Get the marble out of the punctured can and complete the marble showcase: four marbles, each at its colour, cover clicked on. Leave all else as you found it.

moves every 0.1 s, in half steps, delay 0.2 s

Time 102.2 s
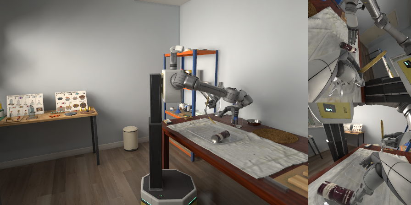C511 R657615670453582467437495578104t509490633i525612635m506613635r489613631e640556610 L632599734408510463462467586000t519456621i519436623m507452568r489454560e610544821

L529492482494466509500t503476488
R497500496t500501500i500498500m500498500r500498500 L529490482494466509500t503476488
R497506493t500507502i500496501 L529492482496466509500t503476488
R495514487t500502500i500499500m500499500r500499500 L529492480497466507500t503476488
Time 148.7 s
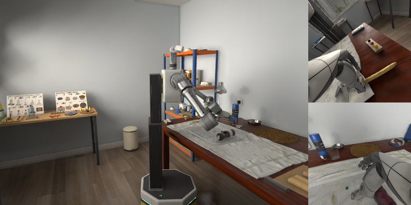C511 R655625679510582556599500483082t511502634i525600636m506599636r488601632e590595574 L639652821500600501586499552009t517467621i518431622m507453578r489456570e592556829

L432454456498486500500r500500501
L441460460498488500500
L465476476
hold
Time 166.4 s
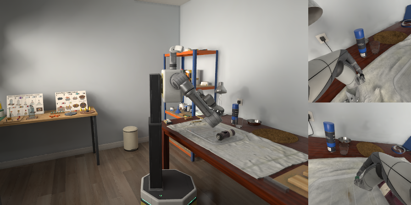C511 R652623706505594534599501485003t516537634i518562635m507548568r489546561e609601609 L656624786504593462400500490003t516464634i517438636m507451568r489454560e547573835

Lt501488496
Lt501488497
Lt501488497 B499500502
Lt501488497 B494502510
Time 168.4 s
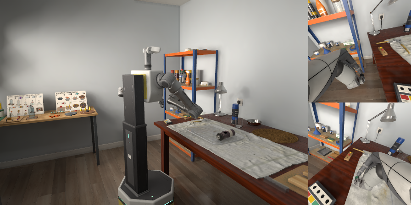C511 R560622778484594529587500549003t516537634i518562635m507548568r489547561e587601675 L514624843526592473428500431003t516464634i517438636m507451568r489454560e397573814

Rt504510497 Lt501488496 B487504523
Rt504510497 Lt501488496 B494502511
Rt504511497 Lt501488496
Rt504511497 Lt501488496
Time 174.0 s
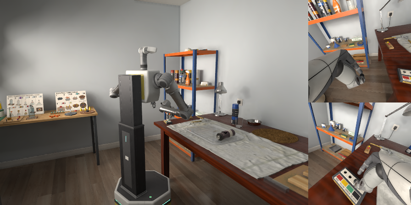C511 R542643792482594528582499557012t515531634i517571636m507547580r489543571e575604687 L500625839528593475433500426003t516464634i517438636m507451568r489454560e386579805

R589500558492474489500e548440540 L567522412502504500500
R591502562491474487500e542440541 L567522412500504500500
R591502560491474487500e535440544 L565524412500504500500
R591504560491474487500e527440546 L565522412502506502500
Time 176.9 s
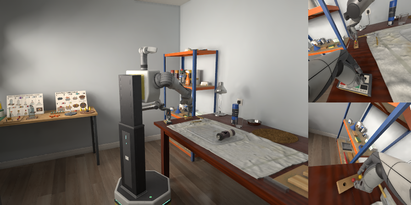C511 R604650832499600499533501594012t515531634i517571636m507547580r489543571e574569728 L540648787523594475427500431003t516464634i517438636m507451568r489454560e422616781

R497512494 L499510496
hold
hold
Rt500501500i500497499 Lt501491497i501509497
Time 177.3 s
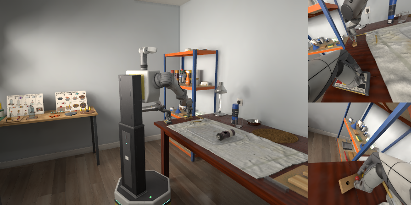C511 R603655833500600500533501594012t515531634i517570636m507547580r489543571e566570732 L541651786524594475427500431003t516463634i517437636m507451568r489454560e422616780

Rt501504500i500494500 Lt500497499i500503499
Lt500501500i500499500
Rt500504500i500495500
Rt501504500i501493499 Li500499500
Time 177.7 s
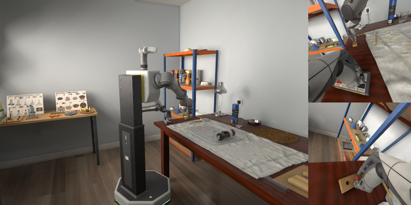C511 R604655832500600500534500594008t516533634i517567636m507547580r489543571e566570733 L541651786524594475427500431004t516464634i517437636m507451568r489454560e422616780

Rt500499500i501494500 Lt500501500i500499500
Rt500502499i500498499 Lt499503500i499497500
Rt501507498i501495498m500500499r500500499 Lt499507500i499491499m500501503r500501503
Rt501512497i501491497m500500497r500500497 Lt499505500i499491499m500501505r500502506
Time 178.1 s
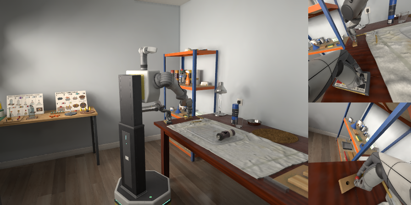C511 R604655832500600500534500594005t516534634i517562636m507547580r489543571e566570732 L541651786524594475427500431006t516466634i517436636m507451568r489454560e422616780

Rt501513496i502490496m500500496r500500497 Lt499502500m500501508r500503507
Rt501512496i502489496r500500497 Lt500499500i500499500m500500505r500501506
Rt501512497m500500497r500500497 Li500502500m500499504r500500505
Rt501511497m500500497r500500497 Lm500500502
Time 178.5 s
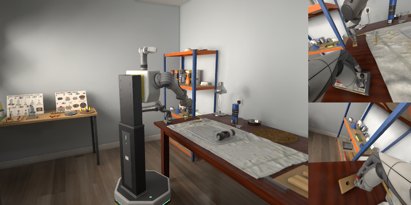C511 R604655832500600499534501594003t516536634i517562635m507547576r489543568e566570732 L541651786523594475427500431015t515471634i516426635m507453574r489457567e422616780

Rt501511497m500500497r500501497 Li500502500m500500502r500500502
Rt501512497m500500497r500501497 Lm499500502
Lm499500502
Rt501512497m500500497r500501497 Lm500500502
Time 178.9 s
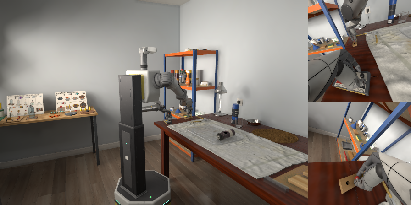C511 R604655832500600499534501594003t516536634i517562635m507547573r489544564e566570732 L541651786524594475427500431013t515470634i516428635m507452577r489456571e422616780

R497486493 L500484498
R497462493t501512497m500501497r500501498e554502465 L500460500m500500502e506490523
R498438488e573494453 L500438508
R495420483502500502500e580482448 L496426521
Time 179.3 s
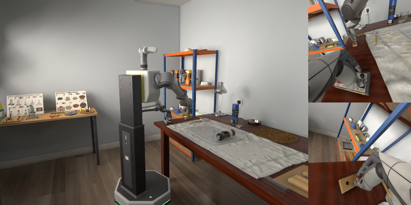C511 R603654832500600499534501594003t516536634i517562635m507547570r489545561e572571729 L541649786524594475427500431013t515470634i516429635m507453579r489456571e423616782

R485430462503502506500 L495436548500496500500
R472456440503502507500 L493462581500492500500
R463478424502502510500 L495482601500490500500
R459486416502502512500 L494490609500490500500
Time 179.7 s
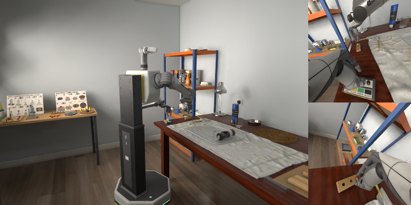C511 R601640827499600501535499594003t516536634i517562635m507548568r489546560e589569714 L540636794524594476429500430013t515470634i516429635m507453580r489456571e423611791

R457488417504504511500 L495490611500490500500
R456492421502504512500e530520425 L498490606502490500500
R452492430502502512500e522516437 L506492603502490500500
R449496438502502512500e512520447 L517494599502490500500
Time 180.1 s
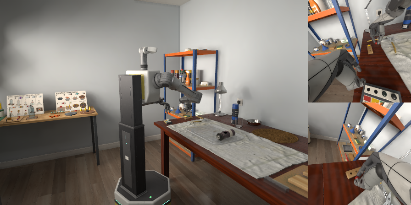C511 R592636811493600505537498593003t516536635i517562635m507548568r489546560e598575695 L539635817526594477434499425013t515470634i516429635m507453580r489456571e423605800

R443500450502504512500e502526459 L530494592500490500500
R438502461502504512500 L543494583502490500500
R432504472502502512500 L556496577502490500500
R428504483502502512500 L569498570502492500500
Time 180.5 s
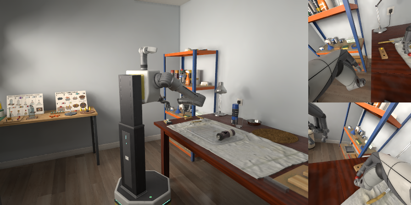C511 R581635800485599508540499592003t516536635i517562635m507548568r489546560e599580685 L544634838527594478439499421013t515470634i516429635m507453580r489456571e431600807

R424506494504502511500 L580500564502492500500
R419510503504502509500 L587500561502492500500e607472518
R416512510504504509500e451546520 L591500558502492502500e613466515
R415510514504504509500e445546523 L595500559504492499500e622462507
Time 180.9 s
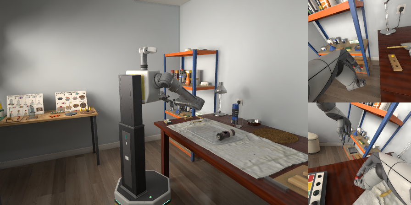C511 R566636798478597511542499591003t516536635i517562635m507548568r489546560e593588685 L559634854528594480444499417013t515470634i516429635m507453580r489456571e450596812

R414512517504504509500e448540524 L573500543504492499500e598470500
R414512517504502509500 L536496518
R431508511503502507500 L508498500
R464502503
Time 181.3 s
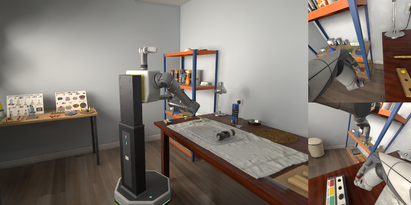C511 R548639802472595514544500590003t516536635i517562635m507548568r489546560e582597689 L576634865529594481448499415013t515470634i516429635m507453580r489456571e468589813

R492498500t502512496i501490497r500501500
hold
hold
R500498498
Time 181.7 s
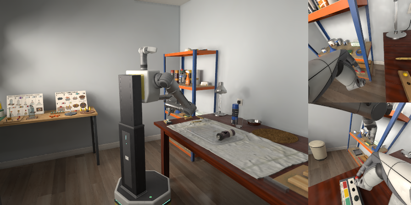C511 R541640803470594515545500589003t516537634i517563636m507548568r489546560e579599690 L576634865529594482448500414013t515470634i516429635m507453580r489456571e468590812

L499496496
R500498498
L499496496
hold
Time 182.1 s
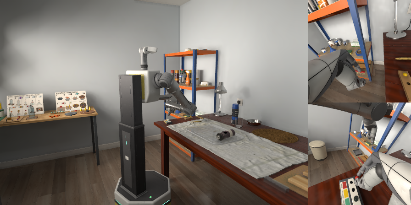C511 R541640803470594515545500589002t516537634i517563636m507548568r489547560e579599690 L576634865529594482448500414013t515470634i516429635m507453580r489456571e468590812

R500498498
hold
R498502498
R489524504
R481546510
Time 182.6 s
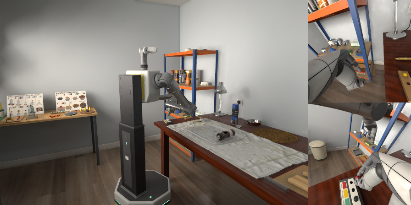C511 R541640803470594515545500589002t516537634i517563636m507548568r489547560e579599691 L576634865529594482448500414013t515470634i516429635m507453580r489456571e468590812

R481546508
R489534504
R494524499t501510497i502488496
R498518498t501507498i502491497
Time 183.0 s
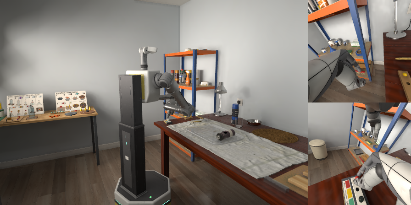C511 R538648805470594515545500589002t516537634i517563636m507548568r489547560e574602692 L576634865529594482448500414013t515470634i516429635m507453580r489456571e468590812

R500510498t500503499i500497499
Rt500500499i500501500
R499500496t500499500
Ri500501500
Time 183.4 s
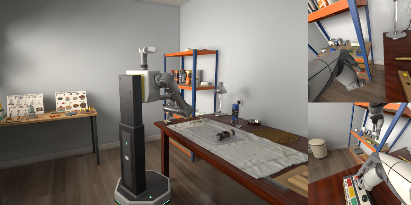C511 R537652806470594515545500589004t516537634i517564636m507548568r489547560e572603691 L576634865529594483448500414013t515470634i516429635m507453580r489456571e468590812

Rt500499500i500501500
Rt499497500i499503500
Rt499493500i499508499m500500502r500499503
Rt499492500i499509499m500500505r500499506
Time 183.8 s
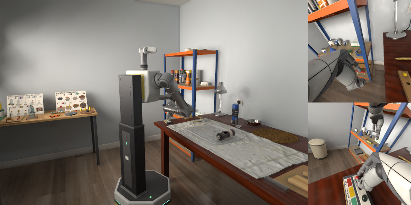C511 R537652806470594515545500589005t516536634i517565636m507548568r489547560e572603691 L576634865529594483448500414013t515470634i516429635m507453580r489456571e468590812

Rt498492501i499506500m500499504r500499506
Rt499493501i500500501m499499507r500499506
Rt499494501m499500505r500498505
Rt499494501i500497500m500501504
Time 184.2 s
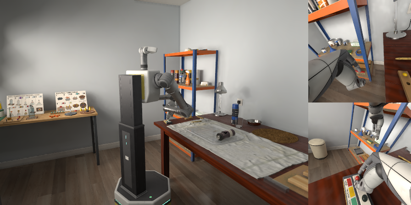C511 R537652806470594515545500589014t515531633i516573635m507547573r489545566e572603691 L576634865529594482448500414013t515470634i516429635m507453580r489456571e468590812

Rm500500502
Rm500500502r500500501
Rt499495501m500500502
Rm500500502
R499496496
R499476496
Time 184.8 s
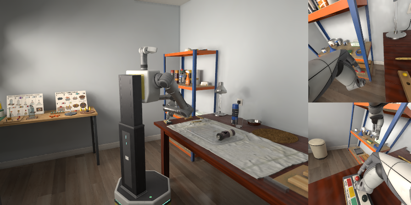C511 R537652806470594515545500589014t515529634i516571636m507547579r489543571e572603691 L576634865529594482448500414013t515470634i516429635m507453580r489456571e468590812

R503452495t499498501e522480508
R512430489t501504500e536470505
R523424481t501506500e544468496
R546438463
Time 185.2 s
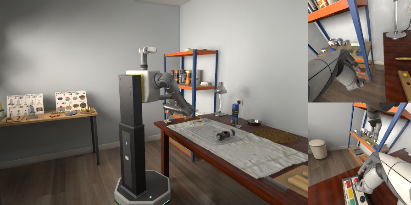C511 R538643805470594516545500589017t514526635i516571636m507547580r489543571e576600692 L576634865529594482448500414013t515470634i516429635m507453580r489456571e468589812

R565458445 L503498493
R577470434 L515502483500498502500
R581474432e560468429 L529506470500494502500
R581476432 L536508465502492502500
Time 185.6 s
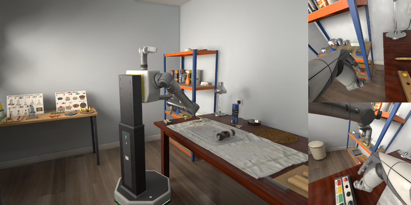C511 R551633795470594516545499589012t515531635i516571636m507547580r489543571e587595681 L578635864529594482449500414013t515470634i516429635m507453580r489456571e469590812

R581478435498500500500 L536510467503492504500
R582480437498500498500 L536510467503494504500
R584482441497500494500 L536510465500494502500
R585484443497500494500e544448441 L534508465500494502500
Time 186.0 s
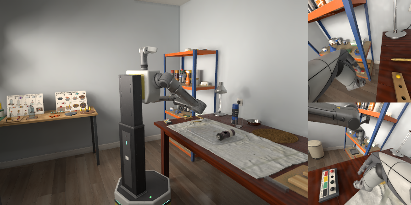C511 R568629781470594515545500589012t515531635i516571636m507547580r489543571e598588665 L585637857528595485453500412013t515470634i516429635m507453580r489456571e477591807

R587484445497500493500 L534508467503492504500
R587486447495500493500 L534510467503492504500
R588490448494500491500 L534510465502494502500
R588492450494500489500 L534508465502494502500
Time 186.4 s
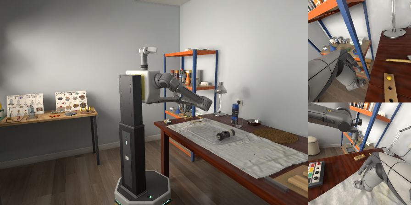C511 R587626769475596513545500589012t515531635i516571636m507547580r489543571e606577652 L593640850526596487458500409013t515470634i516429635m507453580r489456571e485592801

R590492450494500489500 L534508467500494502500
R590490450494502491500 L534510467500494502500
R589492452496502491500e516448464 L532510467502492502500
R589492452496500489500e514450469 L532508467502492502500
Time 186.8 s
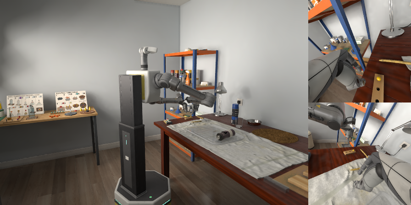C511 R606624758482598509546500589012t515531635i516571636m507547580r489543571e610567642 L601642843526596489462499408013t515470634i516429635m507453580r489456571e493591795

R588490450494500489500e511454471 L531508470500494502500
R588490450494502489500e510458476 L519504480500496502500
R589490452494502489500
R589492452494500489500 L496498499
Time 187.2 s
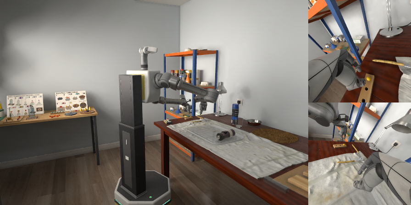C511 R626623747489599505546500589012t515531635i516571636m507547580r489543571e612557635 L607644837524597491466500406013t515470634i516429635m507453580r489456571e501588790

R589490452494500489500
R588492450496500489500
R583492454496502489500
R551494470
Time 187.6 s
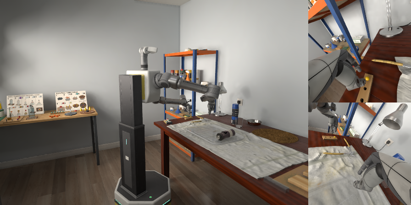C511 R646622737496600502546500589012t515531635i516571636m507547580r489543571e613549630 L607644837524597491466500406013t515470634i516429635m507453580r489456571e501588789

R517496491
R498496500500500498500
hold
hold
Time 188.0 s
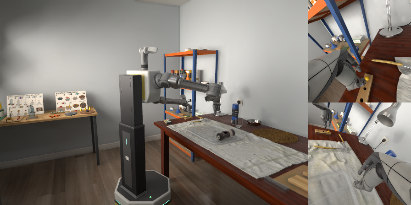C511 R653621733500600500547500588012t515531635i516571636m507547580r489543571e613548629 L607644837524597491466500406013t515470634i516429635m507453580r489456571e501588790

hold
R496498501
L496498501
hold
R496498501
hold
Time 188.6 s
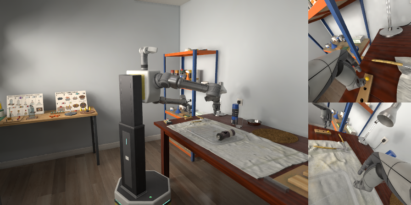C511 R653621733500600500547500588012t515531635i516571636m507547580r489543571e613548629 L607644837524597491466500406013t515470634i516429635m507453580r489456571e501588790

hold
L504524497
L509550494
L511552494
